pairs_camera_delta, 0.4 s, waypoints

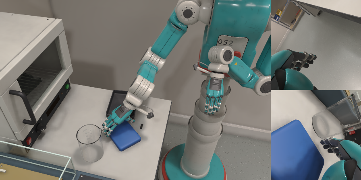R -48 126 830, -5 68 73, -83 38 -40, 63, tips 10 -19 74, 14 82 75, 3 82 76, -8 82 73, -19 79 60. L 242 44 848, 1 72 70, 25 -68 69, 63, tips 10 8 81, 14 -69 82, 3 -70 83, -8 -70 80, -19 -69 68. Camera 671, -1 -74 -67

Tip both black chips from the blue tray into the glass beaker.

R: position x=+0 y=+10 z=+9 thumb thumb_x=+0 thumb_y=+0 thumb_z=+0 index index_x=+0 index_y=+0 index_z=+0 middle middle_x=+0 middle_y=+0 middle_z=+0 ring ring_x=+0 ring_y=+0 ring_z=+0 little little_x=+0 little_y=+1 little_z=-1 | L: position x=+0 y=+0 z=+0
